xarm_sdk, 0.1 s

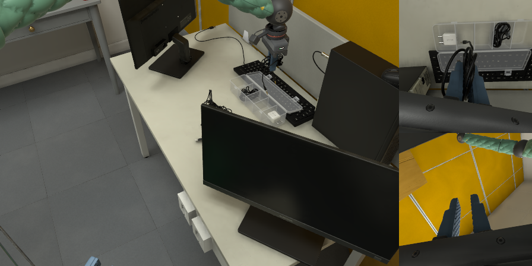R 559 47 545, 9 100 3, -99 9 11, 17. L 629 971 225, 0 0 -100, -53 85 0, 9. Camera 742 -66 951, -25 65 -72, 95 31 -5
right.set_servo_cartesian([559.1, 47.1, 545.1, 75.9, 83.3, 160.7])
right.set_gripper_position(134)
left.set_servo_cartesian([628.7, 971.2, 224.7, 180.0, 0.2, -147.8])
left.set_gripper_position(67)

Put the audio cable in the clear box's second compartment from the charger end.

right.set_servo_cartesian([559.4, 47.5, 545.1, 75.8, 83.3, 160.6])
left.set_servo_cartesian([628.2, 971.3, 224.7, 180.0, 0.2, -147.9])
left.set_gripper_position(59)
